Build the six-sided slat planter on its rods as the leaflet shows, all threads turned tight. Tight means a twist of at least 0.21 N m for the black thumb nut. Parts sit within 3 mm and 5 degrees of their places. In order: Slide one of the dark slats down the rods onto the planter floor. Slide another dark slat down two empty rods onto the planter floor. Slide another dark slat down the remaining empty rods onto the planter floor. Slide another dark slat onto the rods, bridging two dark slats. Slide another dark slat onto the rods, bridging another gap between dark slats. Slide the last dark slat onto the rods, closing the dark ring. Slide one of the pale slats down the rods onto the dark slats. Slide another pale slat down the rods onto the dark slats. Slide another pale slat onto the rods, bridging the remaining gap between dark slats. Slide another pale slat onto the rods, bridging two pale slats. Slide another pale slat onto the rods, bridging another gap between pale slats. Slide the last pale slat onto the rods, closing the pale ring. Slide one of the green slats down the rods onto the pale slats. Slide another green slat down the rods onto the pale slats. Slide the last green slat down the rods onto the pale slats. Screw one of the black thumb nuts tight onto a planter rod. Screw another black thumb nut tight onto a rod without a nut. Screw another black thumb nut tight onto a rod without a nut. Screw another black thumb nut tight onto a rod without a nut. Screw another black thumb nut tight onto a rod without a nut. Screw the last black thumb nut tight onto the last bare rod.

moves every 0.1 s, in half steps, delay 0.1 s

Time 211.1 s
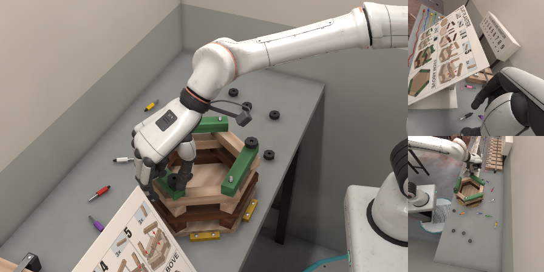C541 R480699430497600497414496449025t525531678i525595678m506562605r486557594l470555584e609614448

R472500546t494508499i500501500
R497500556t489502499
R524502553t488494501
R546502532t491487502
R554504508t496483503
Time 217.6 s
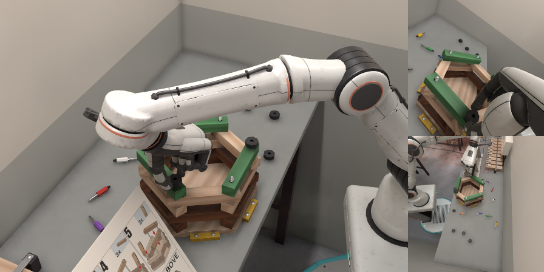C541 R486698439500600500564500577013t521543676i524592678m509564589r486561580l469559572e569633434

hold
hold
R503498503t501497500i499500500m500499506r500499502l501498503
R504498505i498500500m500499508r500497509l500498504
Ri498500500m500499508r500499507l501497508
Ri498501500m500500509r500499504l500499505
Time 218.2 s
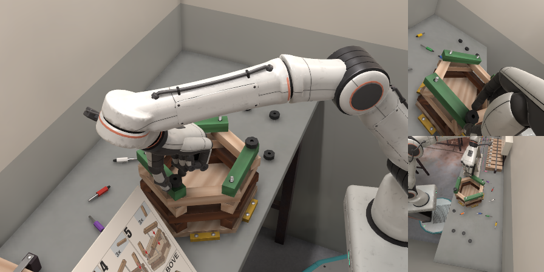C541 R486698439500600500564500577017t521539676i523594678m509562595r486558585l469557576e569633434

Rm500500508r500500503
Rm500499505l500500502
Rt500497501i499503500m499500503r500500503l501500502
Rr500500503l501500502
R503496501500488500500t500497500r500500503l501500502
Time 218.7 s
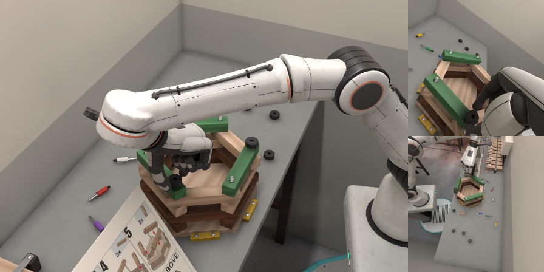C541 R486698439500600500564500577020t521537677i522596678m509562604r486558590l469556582e569633434

R503498501500466500500m500500501l500500502
R503498501500446500500r500499502l500499502
R503498501500432500500
R503498501498422501500
R504498501499418503500l501500500
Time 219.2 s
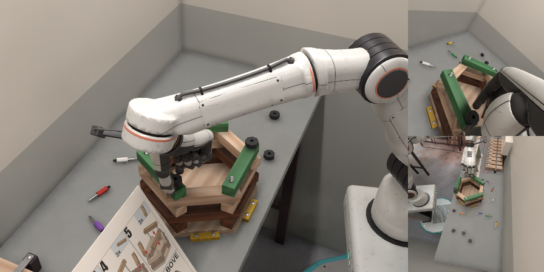C541 R486699440501600500525500597023t521535676i521597678m509562606r486557593l469555584e578626434

R504496501499418503500
R504496501499418503500
R503496501499418503500
R503496501499418503500
R503496503499420504500
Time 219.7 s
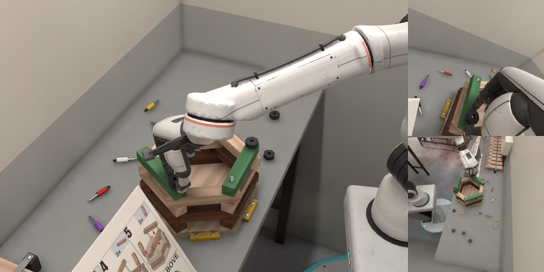C541 R486699440502600500450501587023t521536676i521597678m509562606r486557594l470555584e601616441

R505498502499420504500
R505498502497424503500
R503496501497432503500
R501496502499440503500
R501496504499446503500
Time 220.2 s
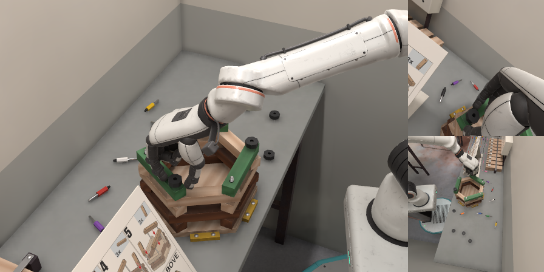C541 R486699439501600500406501535023t521536676i521597678m509562606r486557594l470555584e617613446

R501498504498450501500
R501498504496452501500
R501498502496452501500
R501496504499454503500
R501496502499454503500
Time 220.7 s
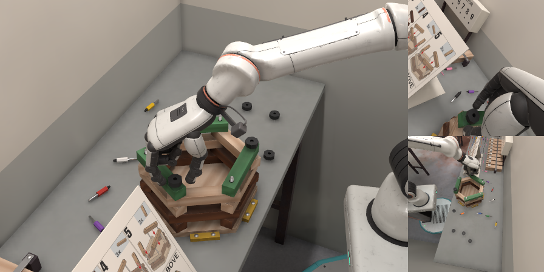C541 R486699439501600500401501489023t521536676i521597678m509562606r486557594l470555584e619613447

R501498502498452501500
R501500502497454499500
R501498502497458499500
R501498502497472499500
hold
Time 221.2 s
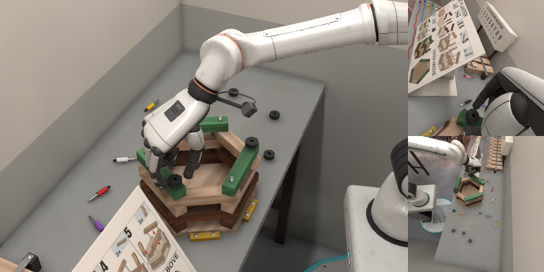C541 R486699439500600500413500450023t521536676i521597678m509562606r486557594l470555584e613613449

hold
R503498501498502501500i501500500
Rm499500500
hold
Rt500502500i499497500m501500500
Rt500505500i499495500m501500500
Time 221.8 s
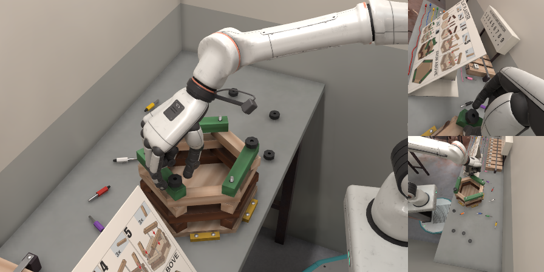C541 R486699439500600499414500449023t521536676i522597678m508562606r486557594l470555584e612614449

R502500499500502500500i499494499
R502500499500506500500t500504500i500494499
R503498501500510500500t500504500i500499500
R503498501500518500500
R503498501500528500500t500499500i500499500
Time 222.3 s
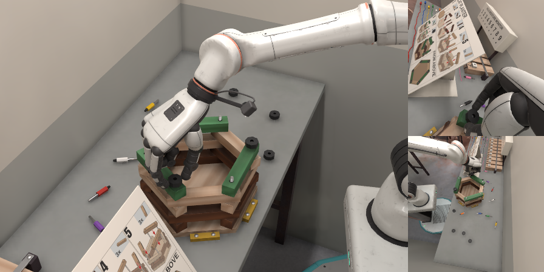C541 R486699439501600499411500454015t521541677i522593678m509562606r486557594l470555584e612614449

R503500501500538500500t501509498i501488497m500500498r500500498l500500499
R503498501503544501500t502521494i503477493m500499495r500500496l500500496
R503498501503546501500t503529490i505470489r500500496l501501496
R503498501502546499500m500500495r500500496l501501496
R503498501502546499500t504528490i505470489m500500495r500500496l501501496
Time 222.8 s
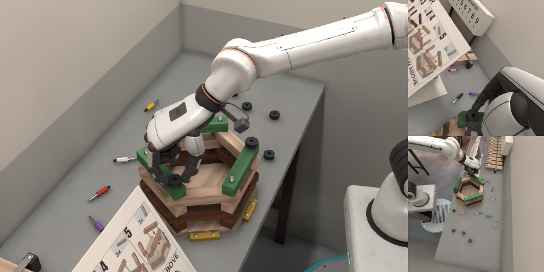C541 R486699439501600499400501490009t520545676i522590678m509561601r486557590l470556581e618613447

R502498499503546501500r500500496
R502498499503550501500m500500496r499501496l500501497
R503498501502552499500m500500496r499501496l500501497
R503498501502556499500
R501496502502562499500m500500496r500501496l500501497
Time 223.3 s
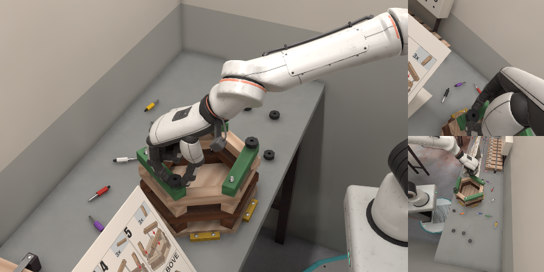C541 R486699439500600499407501536009t520545676i522589678m510562594r486558583l470558575e619613447

R501496502502568499500
R501496502502570499500t505528490m500501497r500502498l500501498
R501496502501570497500
R501496502501570497500t505529490i504472490m499502498r499502499
R501496502501570497500
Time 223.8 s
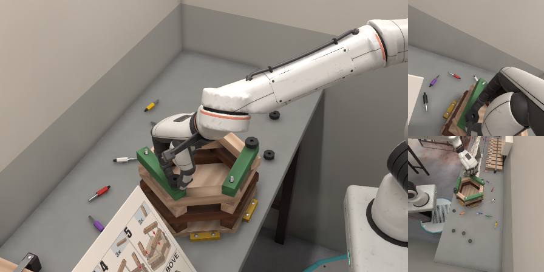C541 R486699440499600499446500584010t521544676i522588677m510563590r486560580l469559573e608614443

R503496501501568497500
R501496502499570498500
R501498502499570498500
R501496502499570498500
R501496502499570498500
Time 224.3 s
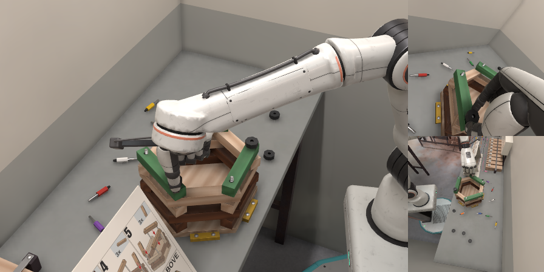C541 R486699439499600500509500600011t520544676i522588678m509564589r485560580l469559572e589621436

R501496504499570496500
R503496503499570496500
R503498503499560498500
R503496503497534499500t508530490r500501499
R503496501
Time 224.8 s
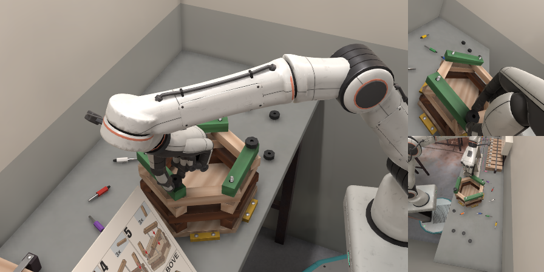C541 R486699439499600501563500578011t518544676i522588678m509564589r485560580l469559572e571632434

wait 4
R503494501
hold
hold
R503492503t505518495i502483495
Rt501503499i500497499
R503492501t500499500i500501500
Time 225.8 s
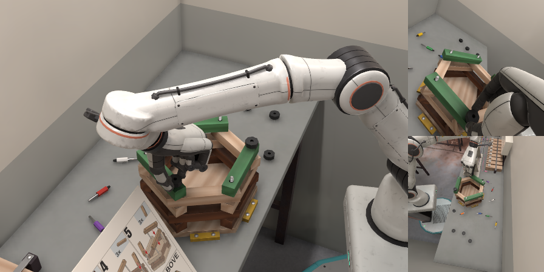C541 R486699439500600500563500577011t519544676i522589678m509564589r486561579l469559572e569633434

Rt500499500i500501500
Rt500498500i500501500
Rt500498500i500502500
Rt500497500
Rt500498500
R503500503t501499500i500501500m500500503r500499502l500499502
Rt502500500m500498510r500497509l501497508
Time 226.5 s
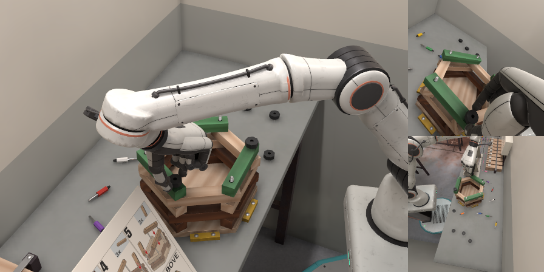C541 R486698439500600500563500577018t519539676i522593678m509564589r486561579l469559572e569633434

R503500503i500501500m500499507r500498506l501498506
Rm500499510r500499504l502497505
Rm500500507r500498505l501498504
Rm500500508r500497505
Rt501497501i500502500m500500503r500498504
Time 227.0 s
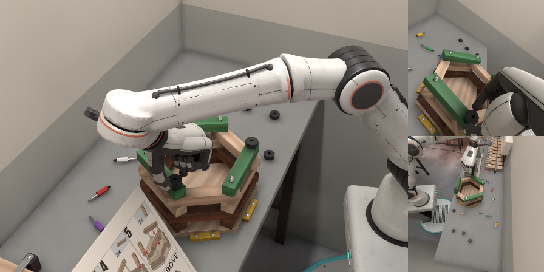C541 R486698439500600500563500577018t521539676i522595678m509562601r486558588l470555580e569633434

R503496501m500500502r500500503l500501502
R503496501500488500500m500500501r500501502
R501498502500466500500t500499500r500501502l500501502
R503500501500444500500r500501501
R503498501501428502500
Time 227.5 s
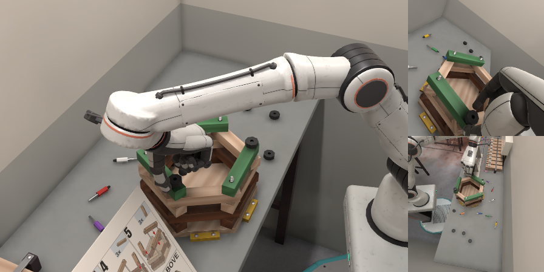C541 R486698440500600500554500584021t521536677i522596678m509562605r486556593l469555584e572631434

R503496501501420502500l501500500
R504496499499418503500
R503498501499416503500
R503496501499418503500
R504496501499416503500
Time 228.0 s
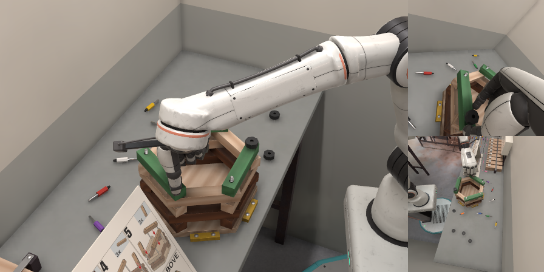C541 R486699440501600500485500599022t521536677i522596678m509562605r486557594l470555584e593619438

R504496501499416503500
R503498503499418503500
R503498503499418504500
R503496503499422504500
R503496501499432503500i499501500
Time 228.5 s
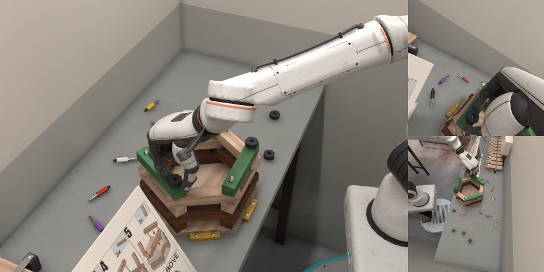C541 R486699439502600500420501560022t521536677i522596678m509562605r486557594l470555584e613613445

R501498502497442503500
R501496504497450503500
R501496504499458503500
R501496502499476503500
hold
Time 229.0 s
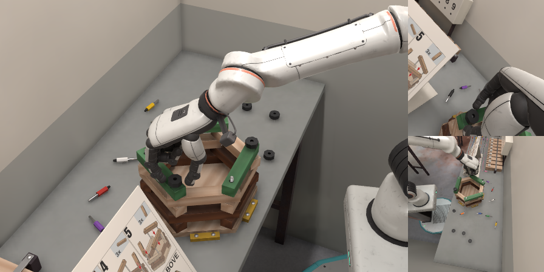C541 R486699439501600500401501511022t521536677i521597678m509562605r486557594l470555584e620613447

hold
hold
R503500501500502500500t500506500i500494500
R503500501500506500500
R501500502500514500500t500506500i500493500
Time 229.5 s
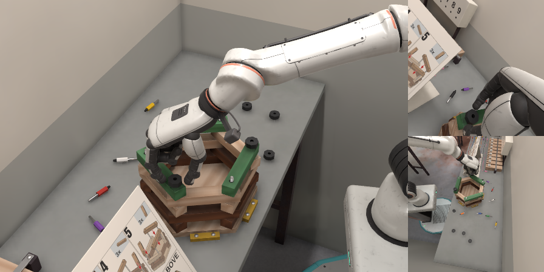C541 R486699439500600500400500509018t521539677i521594679m509562605r486557594l470555584e620613447

R501498502500524500500t500505500i501493500
R503500501499538498500t500501499i500497499
R503500501499552498500t502512496i502488496m500500498r500500498l500500498
R503500501500560500500t503523493i503476492m500499495r500500496l500500496
R502498499503566501500t505531489i505468488r500500496l501501496
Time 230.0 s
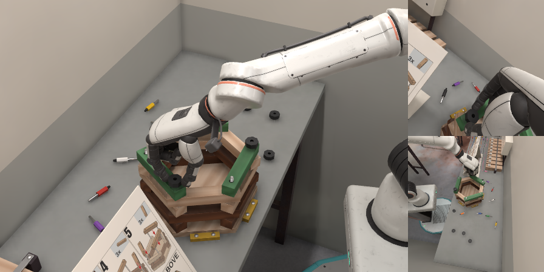C541 R486699440500600499409501542012t520542676i522590678m509562604r486557593l470556583e618613447

R500496500502570499500t506530490i505470489m500500495r500500496l501501496
R500498500501570497500t508530490m500500495r500500496l501501496
R500498500501570497500r500500496
R502496499501572497500t511531490m500500496r500501496l500501497
R502496499501572497500t513531490m500500496r500501496l500501497
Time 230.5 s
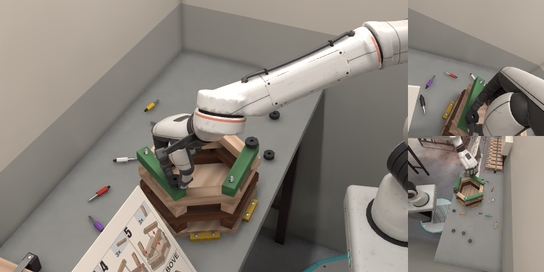C541 R486699440499600499453500588009t514544676i524587678m509561597r486557586l470557577e606615442

R502498499501572497500
R502498499501572497500t515531489m500501496r499501496l500501497
R503496501499574498500
R501498502499574496500t516531489m500501497r499502498l500501498
R501498502499572496500t517530490m500502498r500502499l500501499
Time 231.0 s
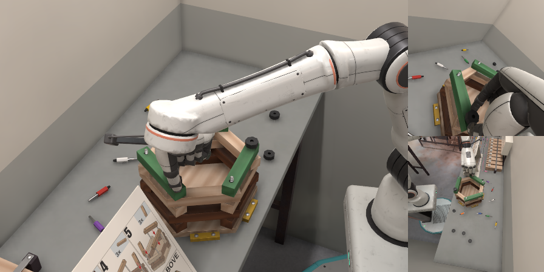C541 R486699440498600500518500598009t514544675i525587678m509562591r486558581l469559573e586622436

R501498502499572498500
R503496501499572498500t518530489r500502499
R503498503500492500500
Rt520531489i502473489
hold
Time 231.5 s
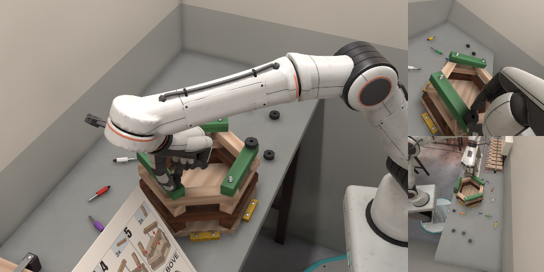C541 R486699440499600502550499587011t518544676i524587678m509564589r486561580l469560572e572630434

hold
R503498501
Rt511525492i502478492
R503496501t504510498i500492498
Rt500499500i500501500
hold
